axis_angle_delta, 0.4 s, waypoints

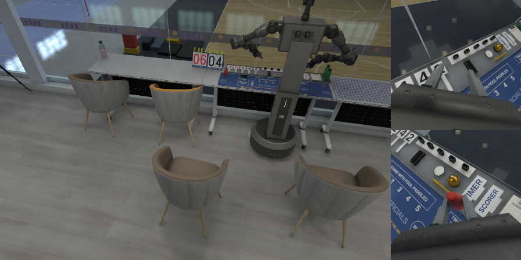R 367 -186 898, 39 47 -79, 77 -64 0, 31. L 420 311 961, 52 -47 -71, -67 -75 1, 56. Base. Camera -2401 427 2269, 72 17 -67, 22 -97 0

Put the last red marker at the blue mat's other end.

right position: -4.2 -14.7 -0.1; gripper: 2.0
left position: 0.0 0.0 0.0
base: 0.0 0.0 0.0
